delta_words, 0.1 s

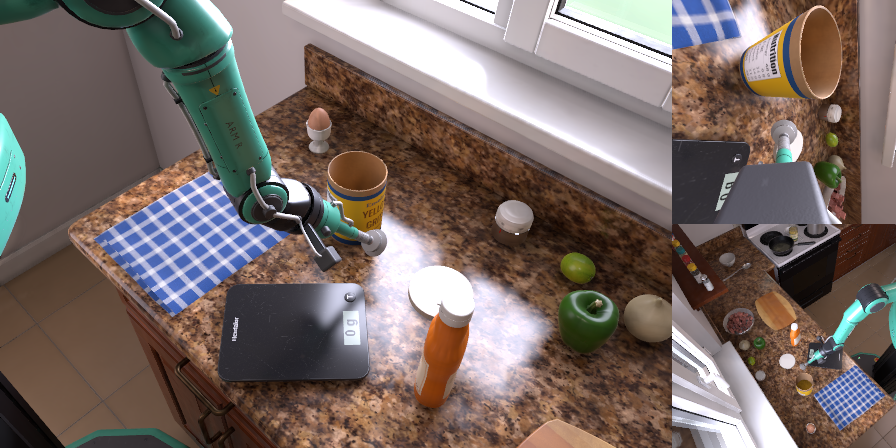R 77 695 592, 60 73 32, 65 -68 34, 40. Camera 769, 2 74 67, 100 -2 0

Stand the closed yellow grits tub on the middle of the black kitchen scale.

R right 25 down 3 near 12 tipnear 5 cw 2 tipleft 8
